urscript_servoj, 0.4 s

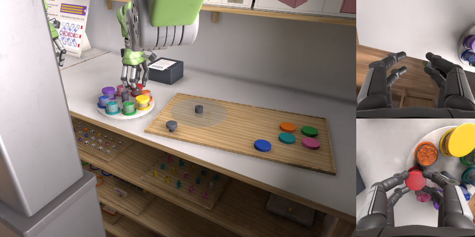R joints -47 45 13 34 144 112 5, 484 232 851, 0 1 -100, -100 -9 -1, 25, tips 19 -20 145, 18 21 145, -18 21 145, -18 -20 145. L joints 50 -27 88 51 59 -147 113, 327 495 936, 0 0 -100, 23 -97 0, 40, tips 18 28 147, 18 -28 147, -18 -28 146, -18 28 147. Torso joints 717. Base. Camera -256 -385 1277, 74 43 -52, 51 -86 1
servoj([-0.8145, 0.7850, 0.2351, 0.5891, 2.5070, 1.9522, 0.0875]) # right
rq_move(205) # right
set_thumb([0.019, -0.020, 0.145]) # right
set_index([0.018, 0.021, 0.145]) # right
set_middle([-0.018, 0.021, 0.145]) # right
set_ring([-0.018, -0.020, 0.145]) # right
servoj([0.8748, -0.4634, 1.5406, 0.8848, 1.0362, -2.5713, 1.9706]) # left
rq_move(174) # left
set_thumb([0.018, 0.028, 0.147]) # left
set_index([0.018, -0.028, 0.147]) # left
set_middle([-0.018, -0.028, 0.146]) # left
set_ring([-0.018, 0.028, 0.147]) # left
set_torso([0.717])
set_base([0.000, 0.000, 0.0000])

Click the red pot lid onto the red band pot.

servoj([-0.8158, 0.7923, 0.2212, 0.5799, 2.5123, 1.9389, 0.0965]) # right
rq_move(232) # right
set_thumb([0.019, -0.017, 0.144]) # right
set_index([0.019, 0.015, 0.144]) # right
set_middle([-0.018, 0.015, 0.144]) # right
set_ring([-0.018, -0.015, 0.144]) # right
servoj([0.8737, -0.4548, 1.5380, 0.8773, 1.0362, -2.5718, 1.9718]) # left
set_thumb([0.018, 0.029, 0.147]) # left
set_index([0.018, -0.027, 0.147]) # left
set_ring([-0.018, 0.029, 0.147]) # left
set_base([0.000, 0.000, 0.0003])
